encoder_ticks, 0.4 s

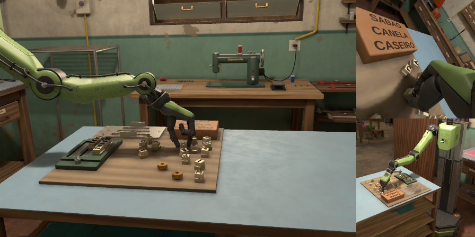R joints 44 9 50 -55 -16, 717 -278 37, 3 -27 -96, 99 12 -1, 8, tips 15 30 124, 15 62 126, 6 44 71, -10 41 63. Torso joints 734. Base. Camera 572 -1284 407, 12 95 -27, 99 -14 -3
2553,2145,2612,1420,1865,8,15,30,124,15,62,126,6,44,71,-10,41,63,734,0,0,2048

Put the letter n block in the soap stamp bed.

2467,2169,2874,1240,1911,0,15,32,123,15,60,126,6,43,71,-10,41,63,734,0,0,2048
